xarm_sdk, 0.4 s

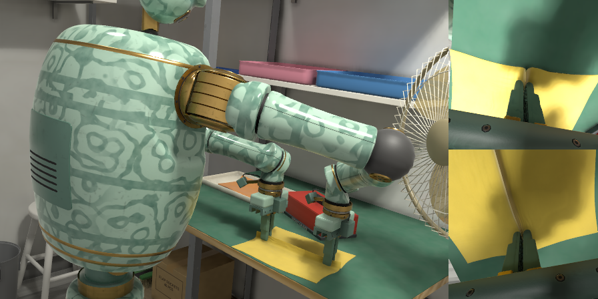R 437 -302 17, 0 1 -100, 100 7 0, 3. L 418 -114 17, 0 -2 -100, 100 7 0, 3. Base. Camera -527 -875 519, 69 69 -22, 72 -69 8
right.set_servo_cartesian([436.9, -302.3, 16.7, 179.8, -0.8, 94.1])
right.set_gripper_position(20)
left.set_servo_cartesian([417.6, -114.0, 16.8, -180.0, 1.0, 94.0])
left.set_gripper_position(21)
base.move(0.0, 0.0, 0.0)

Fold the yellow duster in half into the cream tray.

right.set_servo_cartesian([437.2, -301.7, 43.0, 179.7, -0.8, 94.1])
right.set_gripper_position(41)
left.set_servo_cartesian([418.0, -114.2, 42.8, -180.0, 1.0, 94.0])
left.set_gripper_position(45)
